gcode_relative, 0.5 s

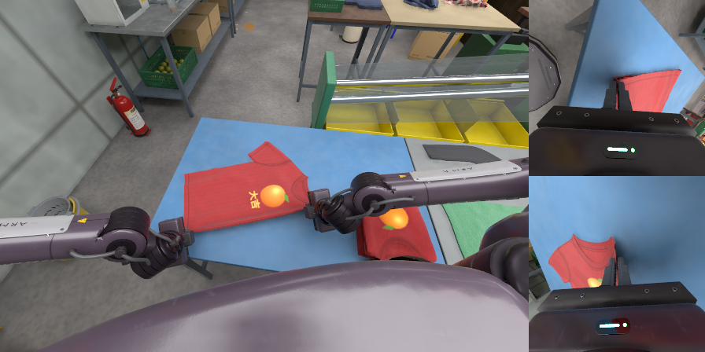R 362 -220 26, 50 0 -87, -87 0 -50, 4. L 362 173 27, 50 0 -87, 87 0 50, 3. Base. Camera 124 -16 621, 54 -12 -83, -22 -98 0

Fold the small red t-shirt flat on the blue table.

T1 G91 G1 X-19.3 Y-0.1 Z-3.1 A0.0 B0.0 C0.0 S0.0
T2 G91 G1 X-20.5 Y0.1 Z-4.2 A0.0 B0.0 C0.0 S0.8
